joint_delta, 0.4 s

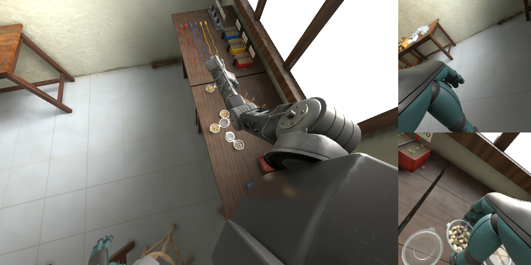R joints 18 21 40 60 -32 -94 101, 327 -698 75, 1 0 -100, -83 -56 0, 52, tips 17 10 124, 21 79 126, 4 75 125, -13 104 120. L joints -33 68 -3 130 36 -39 22, 362 299 169, 1 0 -100, -90 43 0, 96, tips 15 12 123, 21 -106 124, 4 -106 125, -13 -107 122. Torso joints 501. Base. Camera 186 -49 859, 17 -32 -93, -88 -47 0

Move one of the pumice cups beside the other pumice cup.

R455479504599509472450498t500502500i500498500m500500500r500500500 L499500501500500500500500 B500500500
